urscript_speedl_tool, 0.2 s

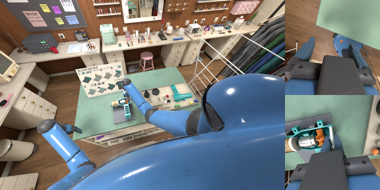R -118 775 478, 2 100 0, 97 -2 23, 14. L -509 740 146, 0 100 1, 90 0 43, 94. Base. Camera 860, 0 83 56, 100 0 0

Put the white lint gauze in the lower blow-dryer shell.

speedl(in_tool([0.000, 0.000, 0.000, 0.00, 0.00, 0.00]), a=5) # right
rq_move(201) # right
speedl(in_tool([0.000, 0.000, 0.000, 0.00, 0.00, 0.00]), a=5) # left
rq_move(0) # left
set_base([0.000, 0.000, 0.00])
